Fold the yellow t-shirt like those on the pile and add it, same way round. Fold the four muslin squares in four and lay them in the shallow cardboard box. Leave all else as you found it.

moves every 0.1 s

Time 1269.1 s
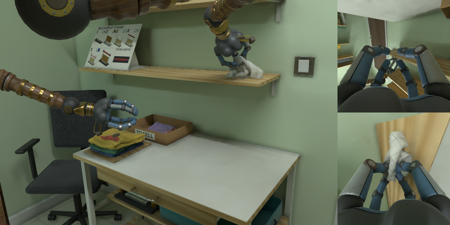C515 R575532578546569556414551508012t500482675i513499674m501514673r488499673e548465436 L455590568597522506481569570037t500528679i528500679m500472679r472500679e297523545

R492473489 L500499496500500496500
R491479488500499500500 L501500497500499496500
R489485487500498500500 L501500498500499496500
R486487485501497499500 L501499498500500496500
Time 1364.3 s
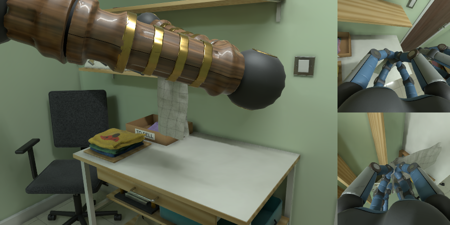C515 R508530523534551579415552502002t500489677i513503678m502511677r489498677e536519381 L489530538582547532555418481002t500512677i511503675m498490676r487499677e342448540

R494500500 L494500500
R488501501 L488501502
R482503503 L481503504
R477504505 L477504505
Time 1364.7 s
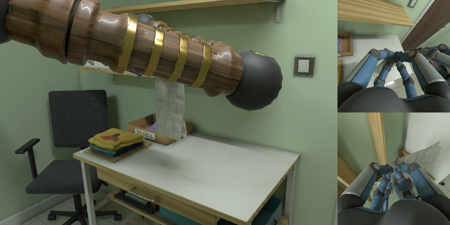C515 R504531524534551579415552502002t500489677i513503678m502511677r489498677e535520384 L484531539582547532555418481002t500512677i511503675m498490676r487499677e337448540

R475505506 L475505506
R475505505 L475505505
R476505505 L476505505
R476505504 L476505504
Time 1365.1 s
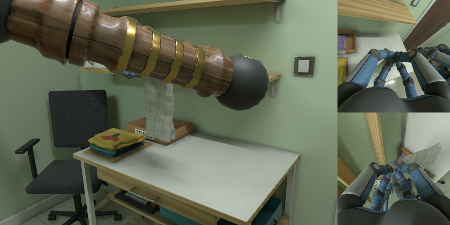C515 R493534527534551579415552502002t500489677i513503678m502511677r489498677e532522392 L474534542582547532554418481002t500512677i511503675m498490676r487499677e327450540

R476505504 L476504505
R476504505 L476504505
R476504505 L476505505
R476505504 L477505505
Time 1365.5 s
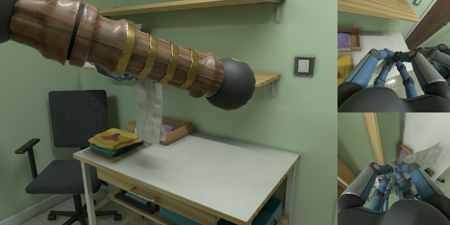C515 R482536529534551579415552502002t500489677i513503678m502511677r489498677e528524400 L463536544582547532554418481002t500512677i511503675m498490676r487499677e315452539

R477505504499501500500 L477505504
R477505504 L476505504
R477505504500500500500 L476505505
R477505504 L476505504
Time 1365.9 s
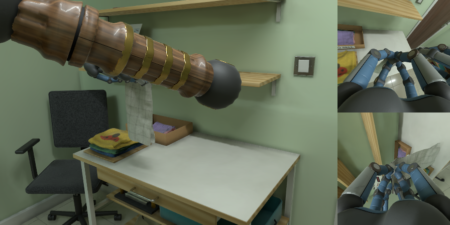C515 R472539531534552578415552503002t500489677i513503678m502511677r489498677e524526409 L452539547582547532554418481002t500512677i511503675m498490676r487499677e304454537

R477504504 L477505504
R477505504 L477504505
R477505504e488501518 L477504504
R477504504e488500518 L477505504
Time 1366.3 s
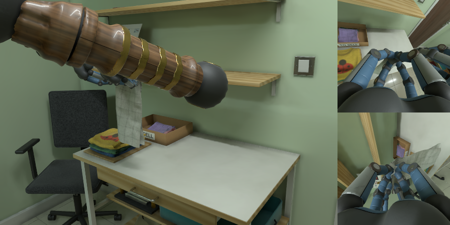C515 R461541534534552578415552503002t500489677i513503678m502511677r489498677e518527417 L442541549582547532554418481002t500512677i511503675m498490676r487499677e293456534

R479504503 L479504504
R483504502 L482503503
R488502501 L487502502
R492501501 L492502500
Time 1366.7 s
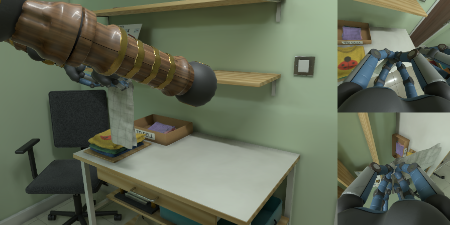C515 R453543536534552578415552503002t500489677i513503678m502511677r489498677e513528423 L434543551582547532554418481002t500512677i511503675m498490676r487499677e285458531

R496500500 L496500499
L499499499
hold
hold
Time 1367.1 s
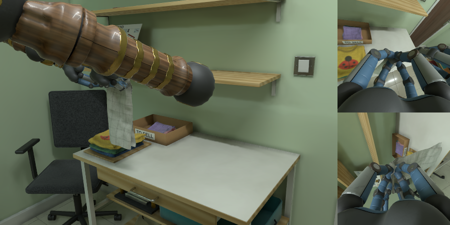C515 R452543536534552578415552503002t500489677i513503678m502511677r489498677e513528424 L433543551582547532554418481002t500512677i511503675m498490676r487499677e284458530

R500499498
hold
hold
R501499497 L501499498
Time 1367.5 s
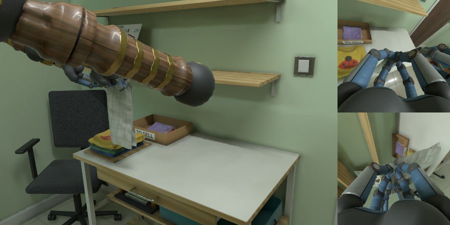C515 R452543536534552578415552503002t500489677i513503678m502511677r489498677e513528424 L433543551582547532554418481002t500512677i511503675m498490676r487499677e284458530

hold
hold
hold
hold
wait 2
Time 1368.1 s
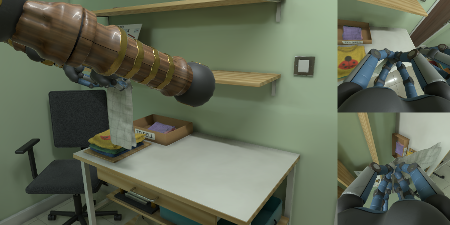C515 R452543536534552578415552502002t500489677i513503678m502511677r489498677e513528424 L433544551582547532554418481002t500512677i511503675m498490676r487499677e284458530

hold
B501501500
B506504500
B513508500
L500500501 B520512500
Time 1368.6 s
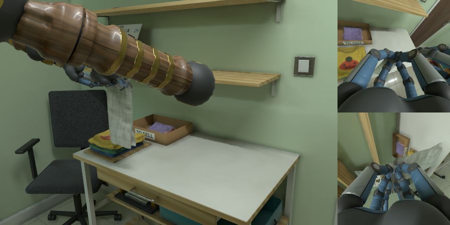C515 R452543538534552579415552503002t500489677i513503678m502511677r489498677e513528427 L433543553582547532554418481002t500512677i511503675m498490676r487499677e285459533

B526516500
B532519501
B536522501
B540524501
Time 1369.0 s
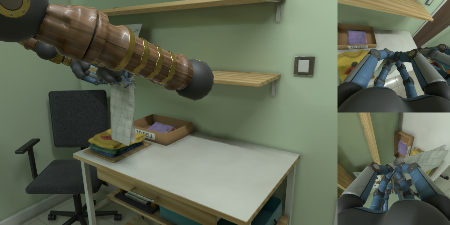C515 R454544555534552578415552502002t500489677i513503678m502511677r489498677e514528443 L435544570582547532555418481002t500512677i511503675m498490676r487499677e286459549

B542526500
B544527500
B544527500
B544526501
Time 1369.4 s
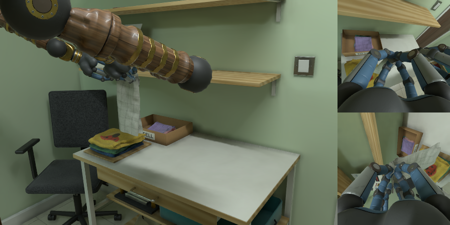C515 R456543578534552578415552502002t500489677i513503678m502511677r489498677e517528466 L437543593582547532555418481002t500512677i511503675m498490676r487499677e288458572

B543526501
B540525501
B536522500
B532519500
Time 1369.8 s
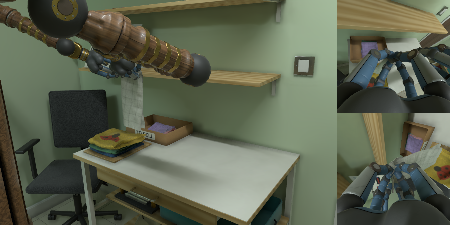C515 R458544599534552578415552502002t500489677i513503678m502511677r489498677e519528487 L438544614582547532555418481002t500512677i511503675m498490676r487499677e290458592

B527516501
B521513501
B515509500
B508505500
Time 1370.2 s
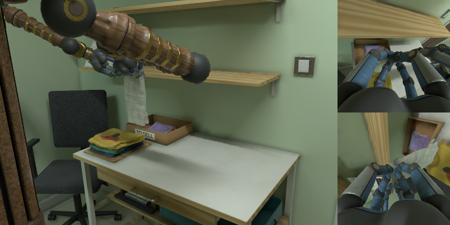C515 R459544611534552578415552502002t500489677i513503678m502511677r489498677e520528499 L439544626582547532555418481002t500512677i511503675m498490676r487499677e291458604

hold
hold
hold
hold
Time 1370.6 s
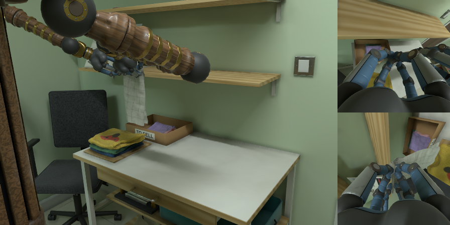C515 R459543610534552579415552502002t500489677i513503678m502511677r489498677e520528499 L439543626582547533555418481002t500512677i511503675m498490676r487499677e291458604

hold
hold
hold
hold
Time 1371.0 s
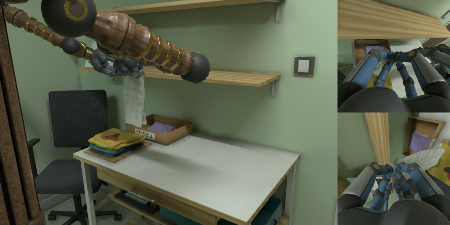C515 R459544611534552578415552502002t500489677i513503678m502511677r489498677e520528500 L439544627582547533555418481002t500512677i511503675m498490676r487499677e291458604

hold
hold
hold
hold
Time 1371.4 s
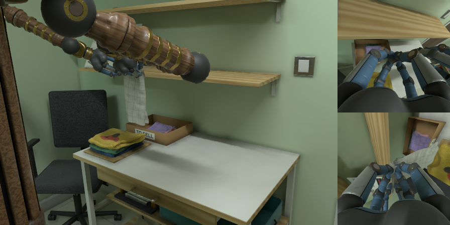C515 R459543611534552579415552502002t500489677i513503678m502511677r489498677e520528500 L439543626582547533555418481002t500512677i511503675m498490676r487499677e291458604

hold
hold
hold
hold
